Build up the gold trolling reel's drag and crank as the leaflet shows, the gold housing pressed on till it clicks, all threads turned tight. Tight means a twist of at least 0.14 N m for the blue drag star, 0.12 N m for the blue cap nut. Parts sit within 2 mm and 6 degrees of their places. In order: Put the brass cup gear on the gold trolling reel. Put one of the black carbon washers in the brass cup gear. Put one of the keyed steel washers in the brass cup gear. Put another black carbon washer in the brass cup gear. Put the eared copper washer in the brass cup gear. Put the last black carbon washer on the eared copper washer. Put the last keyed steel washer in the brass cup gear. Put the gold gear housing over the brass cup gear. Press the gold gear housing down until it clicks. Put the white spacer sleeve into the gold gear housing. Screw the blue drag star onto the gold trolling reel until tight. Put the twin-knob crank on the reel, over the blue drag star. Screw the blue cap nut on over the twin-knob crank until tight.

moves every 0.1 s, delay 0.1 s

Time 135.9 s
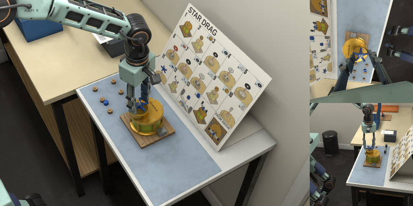C550 R491739450501600500433500426050e417629423

R500501501500558500500
R500501501500557501500e491511518
R500501501500557501500
R500501501500557500500
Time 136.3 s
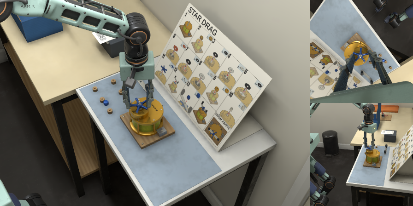C550 R490739450500600500400500502050e413632429

R500501501500552500500
R500501501500545501500
R500501500500530501500
R500501500500517501500
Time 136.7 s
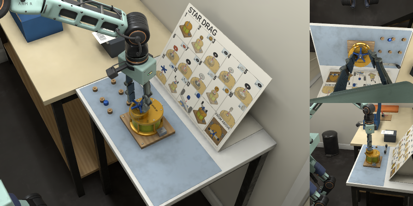C550 R490739451500600500430501571050e410636436

R500501500500509501500
hold
hold
R500500499500500500526
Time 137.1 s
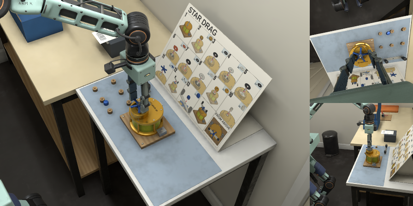C550 R491739451500600499442501582050e409637437

hold
R500500500
hold
hold
